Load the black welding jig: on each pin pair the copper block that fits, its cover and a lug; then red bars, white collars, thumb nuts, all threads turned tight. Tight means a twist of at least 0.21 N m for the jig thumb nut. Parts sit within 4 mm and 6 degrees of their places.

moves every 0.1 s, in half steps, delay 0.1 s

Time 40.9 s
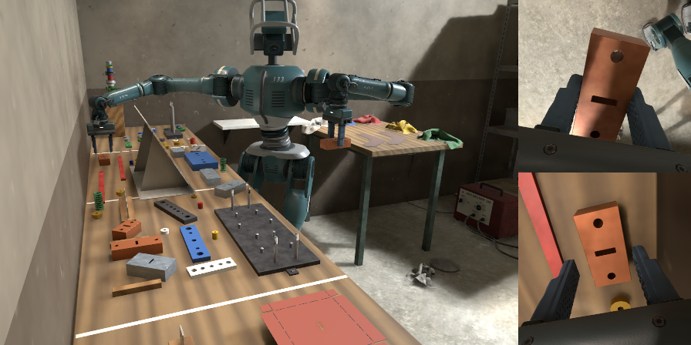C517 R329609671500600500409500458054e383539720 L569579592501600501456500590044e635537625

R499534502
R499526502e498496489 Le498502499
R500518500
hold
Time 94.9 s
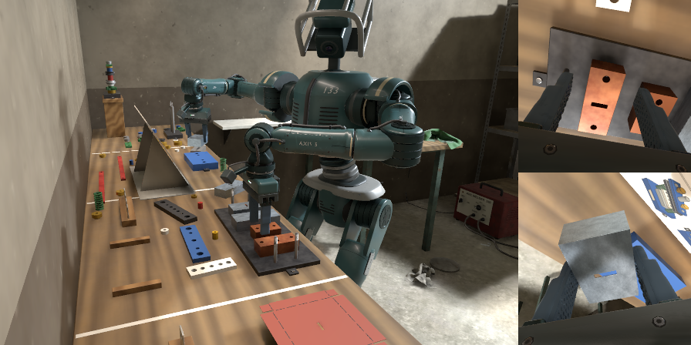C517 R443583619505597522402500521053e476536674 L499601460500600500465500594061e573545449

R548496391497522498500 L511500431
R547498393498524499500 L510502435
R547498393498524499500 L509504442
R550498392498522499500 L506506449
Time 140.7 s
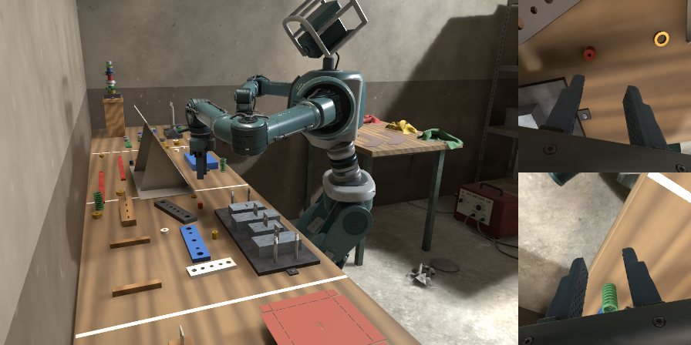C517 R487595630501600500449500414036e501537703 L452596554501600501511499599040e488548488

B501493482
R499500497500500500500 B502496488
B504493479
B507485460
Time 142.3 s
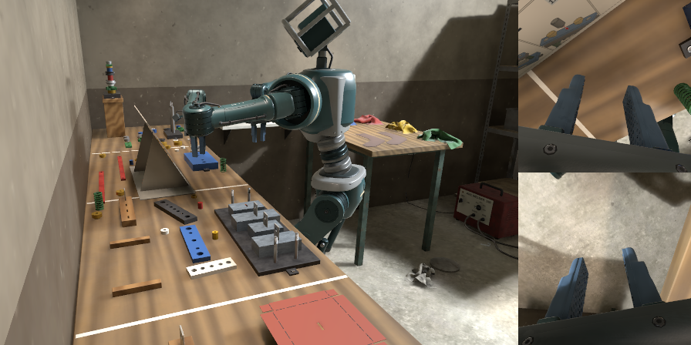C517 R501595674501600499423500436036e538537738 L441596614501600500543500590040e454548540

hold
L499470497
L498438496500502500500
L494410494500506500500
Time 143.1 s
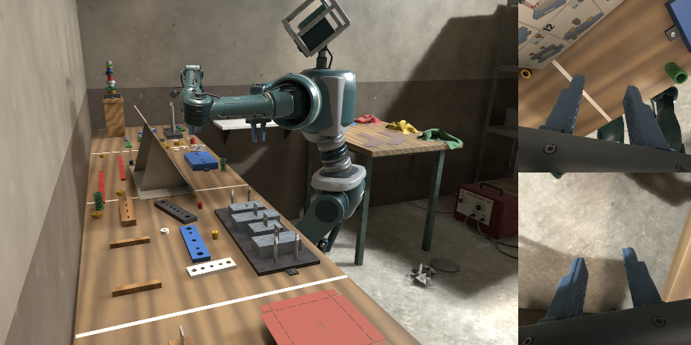C517 R501595674501600499423500436036e538537738 L439569611501600500553499585040e453535540

L475396468500532500500e519410481
L473408464500536500500e520430487
L470418462500538500500e522434488
L470432462500540500500e522444488
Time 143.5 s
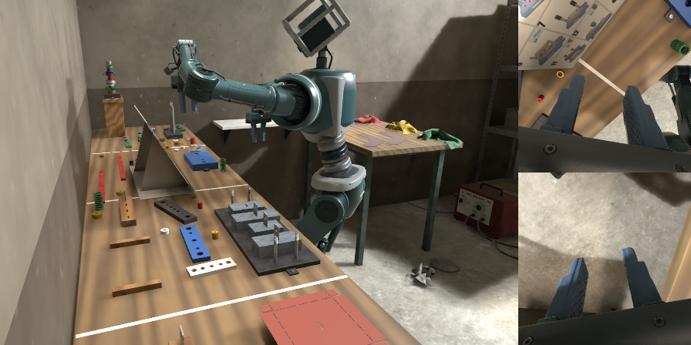C517 R501595674501600499423500436036e538538738 L434551604501600500570499572040e457522537

L470440462500540500500e521454490
L468452461500540500500e518466490
L470460462499540502500e517468492
L471468460499540502500e518470490
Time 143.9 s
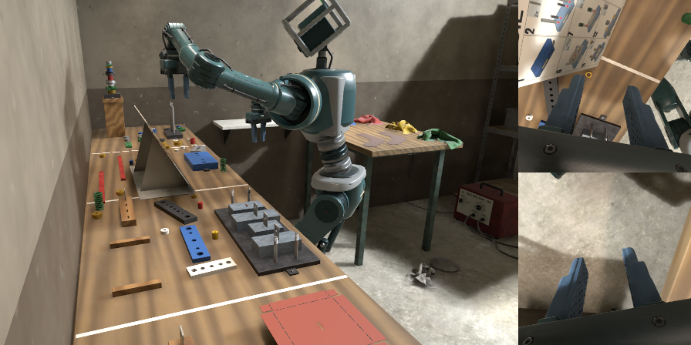C517 R501595674501600499423500436036e538538738 L427538595501600500589499546040e462511534

L471472460500538500500e519470493
L470478462500538500500e519472493
L469484463500540500500e515478495
L470490462500540500500e508490495
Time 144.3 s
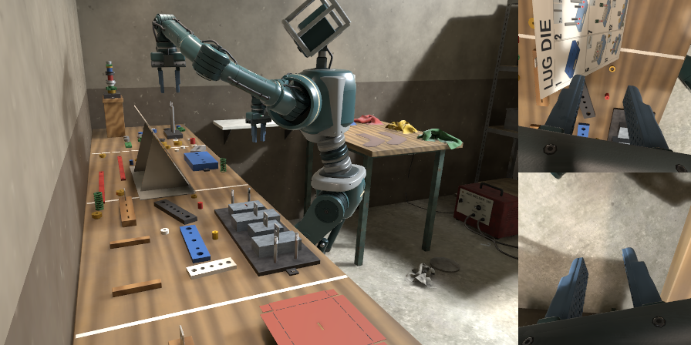C517 R501595674501600499423500436036e538538738 L421533588501600500597499523040e465506533

L468494461500540500500e503500495
L468500461499540502500
L470504462499540502500
L470510462500540500500
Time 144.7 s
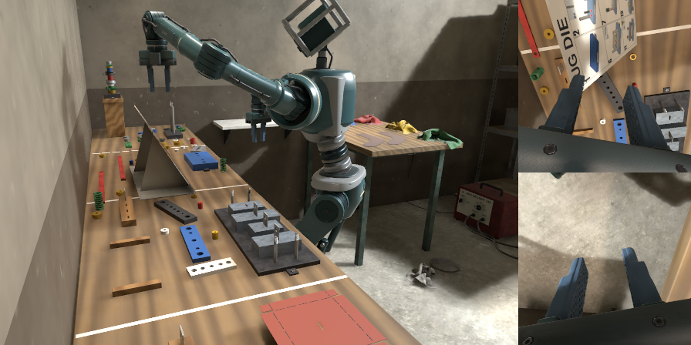C517 R501595674501600499423500436036e538538738 L414533579501600500600499491040e466506532

L470514462500540500500
L468520461500540500500
L470524462500540500500
L470528462500540500500
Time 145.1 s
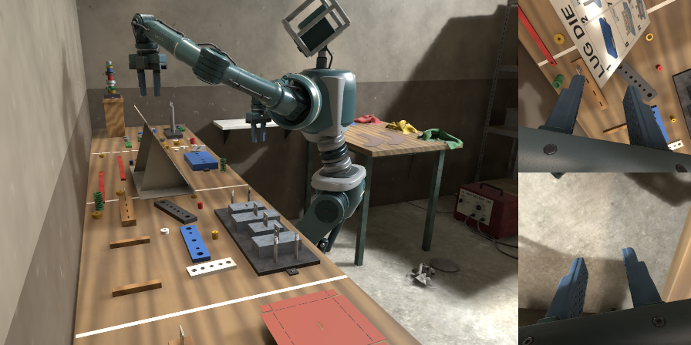C517 R501595674501600499423500436036e538538738 L408537570501600500593499463040e465509530

L470534462502540501500
L470542462502538501500
L471550460500538500500e500518488
L468556461500540500500e502518489
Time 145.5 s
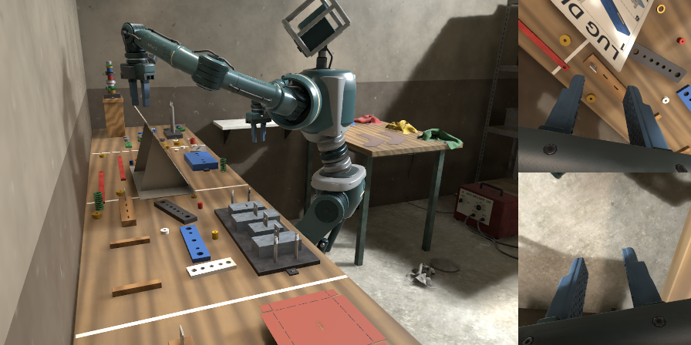C517 R501595674501600499423500436036e538538738 L402545562501600500579499439040e464514528

L470564462500540500500
L470578462500540500500
L470590462502538501500
L472598466502536501500
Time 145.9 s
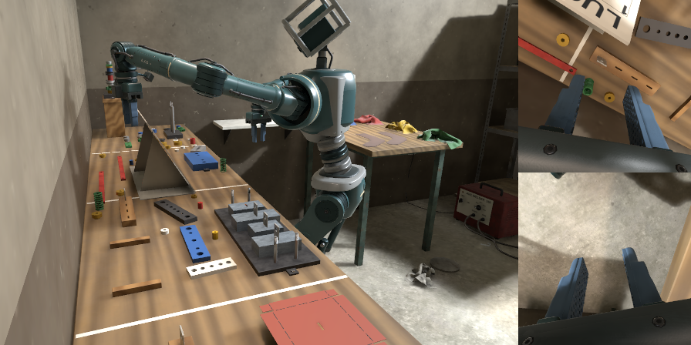C517 R501595674501600499423500436036e538538738 L396561554501600500558499419040e464520526

L476602471501532503500
L480606475499526502500
L484608480500520500500
L488606485500516500500
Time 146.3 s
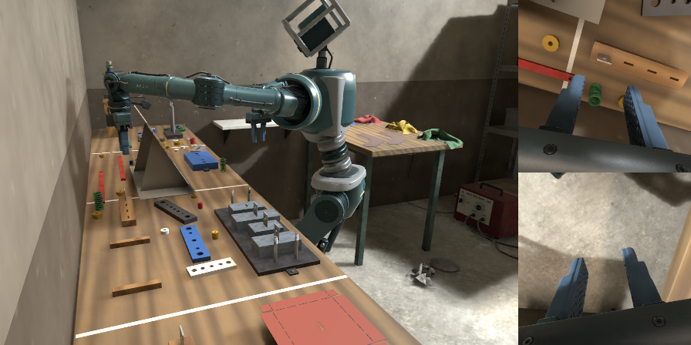C517 R501595674501600499423500436036e538538738 L392583548501600500541499409040e463528525

L492602490502510501500e493526503
L494588494502506501500
L497570498
L498540499
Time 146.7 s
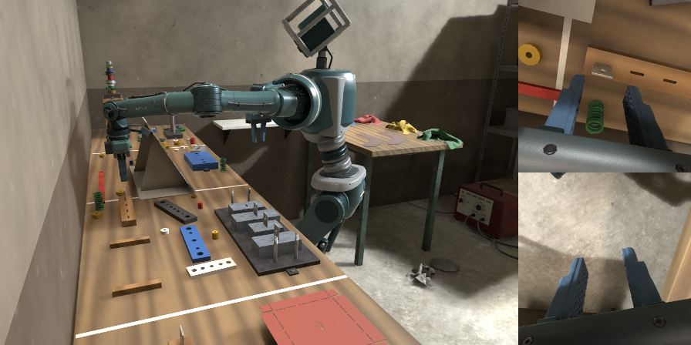C517 R501595674501600499423500436036e538538738 L390600546501600500536500407040e462532526

L500514500
hold
hold
L498516503499502502500
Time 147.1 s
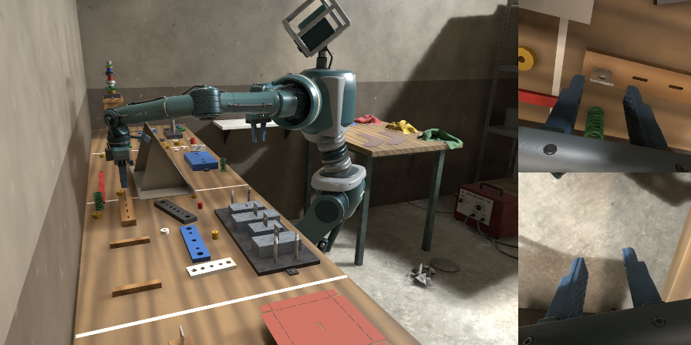C517 R501595674501600499423500436036e538538738 L390604546501600500536500407040e461534526

L497530505
L498534503497502501500
L499528502
L500522500
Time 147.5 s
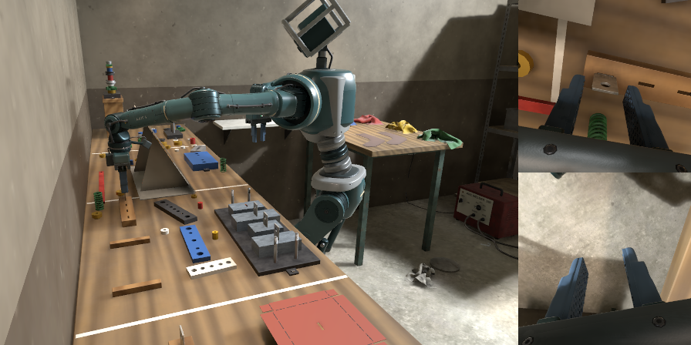C517 R501595674501600499423500436036e538538738 L390609547500600499535499406040e460536527

L500514500
L500506500
L500502500
hold
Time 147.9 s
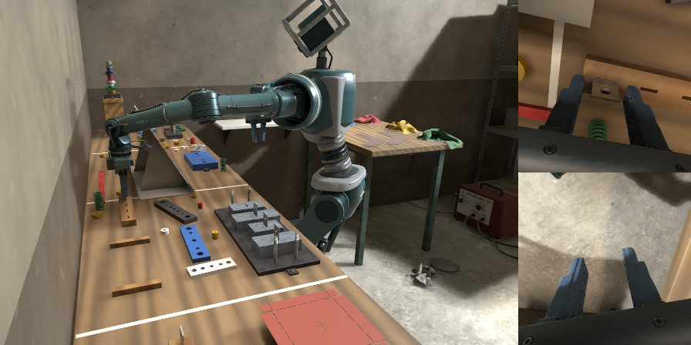C517 R501595674501600499423500436036e538538738 L390612547500600499535499406040e460537527

hold
L500500500500500500460
hold
hold
hold
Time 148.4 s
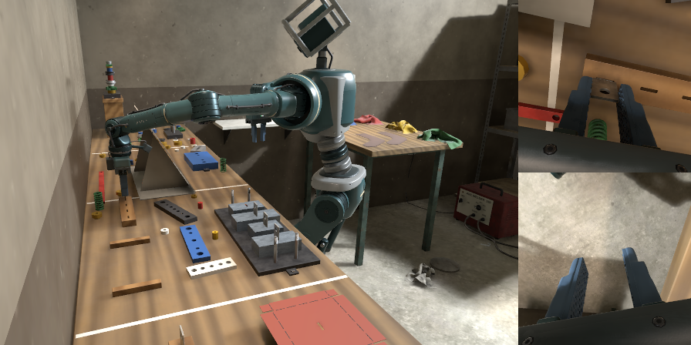C517 R501595674501600499423500436036e538538738 L390612547500600499535499406025e460537528

R502498504500502500500 L500498500
R513490520500508500500 L500488500
R527480543500518500500 L500474500
R542480567500528500500 L502462501
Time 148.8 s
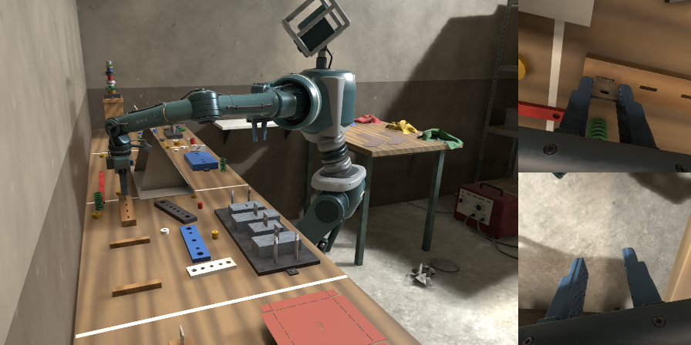C517 R502593676501600499421500439036e540537739 L390610547500600499535499406025e460537527

R552488583500534500500 L500458500
R557494593500536500500 L500456500
R560498595501538498500e630500526 L500456500
R560504593501538498500e629496513 L502460501
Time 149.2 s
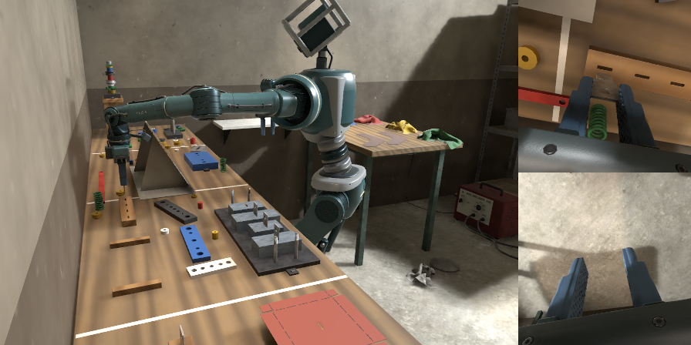C517 R515591696500600499407500464036e568537748 L390600547500600499535499406025e461533526

R556510588501536498500 L500466500e504486498
R545516571501528498500 L500476500e499486502
R533518552503520499500 L499482502
R518516528503512499500
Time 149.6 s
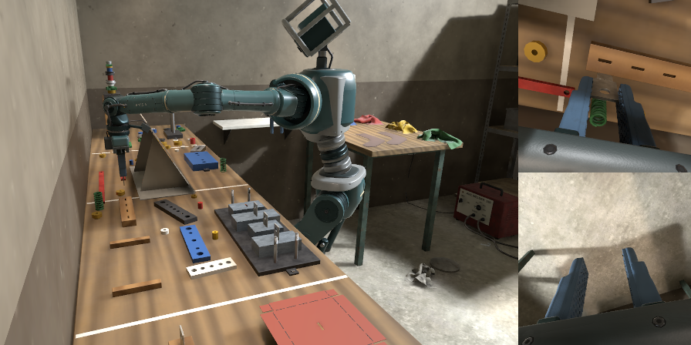C517 R524594711501600499401500484036e589537748 L390595547500600499535499406025e462531526

hold
R500500500500500500500
R500500500
hold
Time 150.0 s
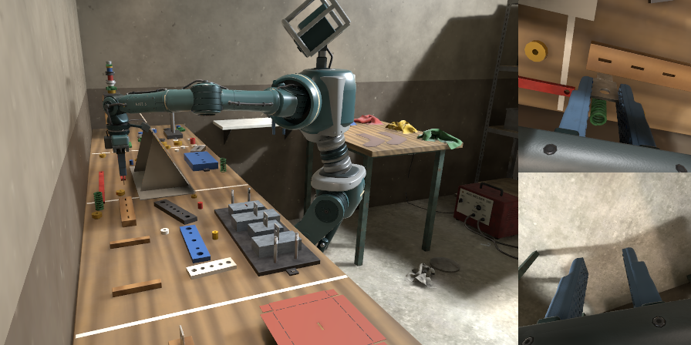C517 R525594712500600499401500486036e590537748 L390595547500600499535499406025e462531526

B500500501
B502497507
B505491519
B510485533
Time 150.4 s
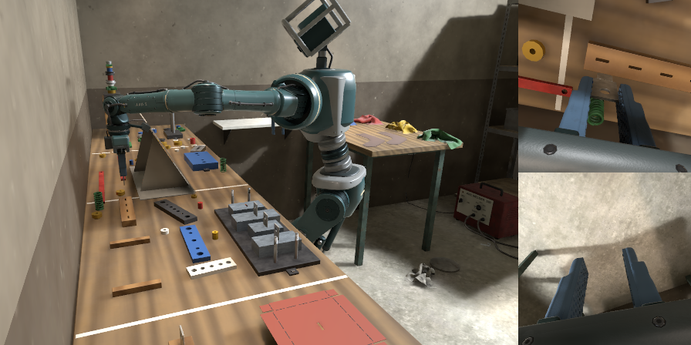C517 R523594712500600500401500484036e587537750 L392595545500600499537499407025e464531525

B514479546
B518474557
B520470567
B522468573
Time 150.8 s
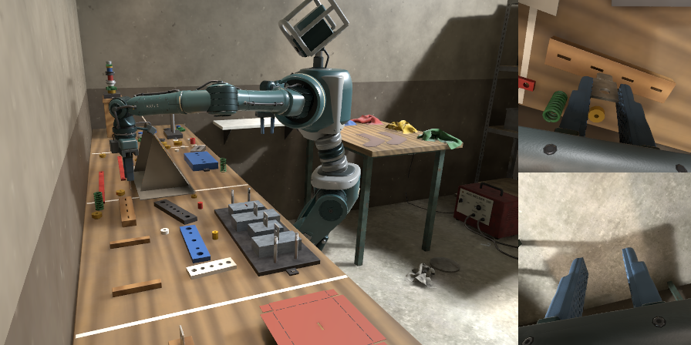C517 R509594717501600500404500471036e572537760 L401595533500600499549499413025e473531523

B524466577
B524465578
B524466577
B522468572
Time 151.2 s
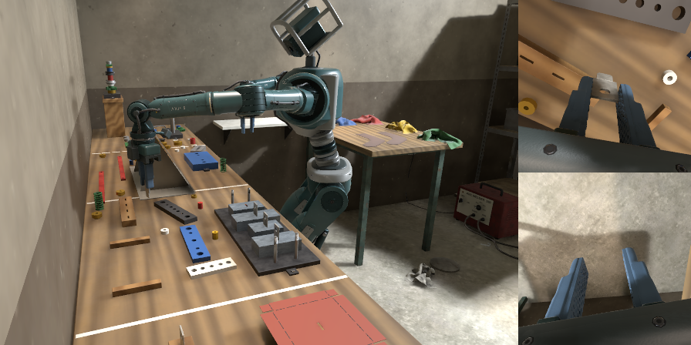C517 R481595719501600500415500448036e527537778 L422595515500600499569499428025e497531523

B520471565
B517475556
B514480545
B509486532
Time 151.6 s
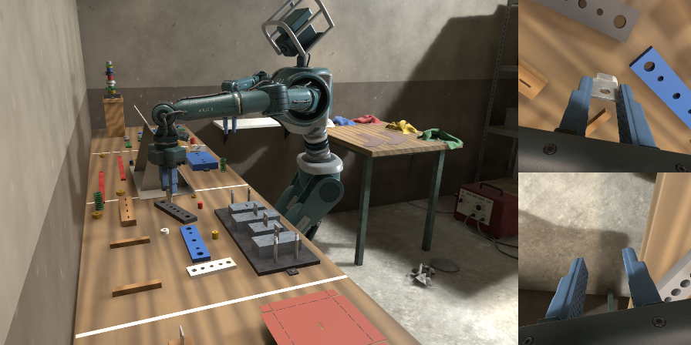C517 R463595717501600500425501434036e498537783 L439595506501600499580499440025e511531526

B505492518
B503496509
B505495511
B509488522
